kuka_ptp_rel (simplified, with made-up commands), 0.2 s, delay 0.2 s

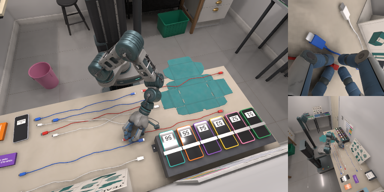R joints 39 -92 34 122 56 26 124, 551 -53 844, 47 -60 -64, -28 -79 54, 18, tips 0 -18 157, 19 0 157, 0 19 157, -18 0 157. Torso joints 519. Base. Camera 779 -64 1668, -47 17 -86, 29 96 2

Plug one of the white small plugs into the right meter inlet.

PTP_REL {A1 -0.05, A2 0.58, A3 0.01, A4 -0.44, A5 0.35, A6 1.12, A7 0.33}
GRIP(20.4)
SET_thumb({thumb_x 0.0, thumb_y -0.7, thumb_z 1.0})
SET_ring({ring_x -1.1, ring_y 0.0, ring_z 0.1})
